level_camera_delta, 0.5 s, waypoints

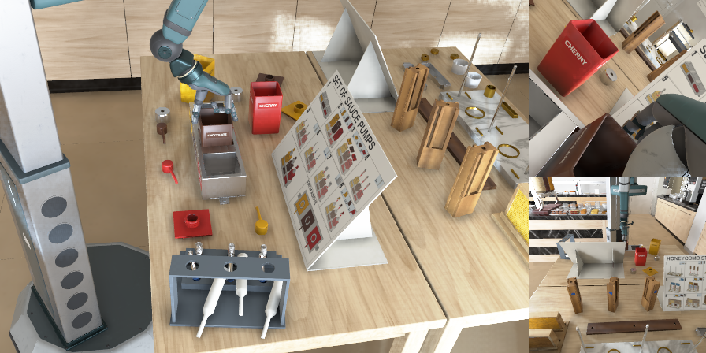R -75 796 1182, 3 99 -10, 98 -1 19, 62, tips 15 -6 125, 15 100 126, 6 44 73. Base. Camera 1723, 4 64 77, 100 -7 0

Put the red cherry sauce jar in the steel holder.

R503473504501500500501t500500500i500501500m500500501 B500500500
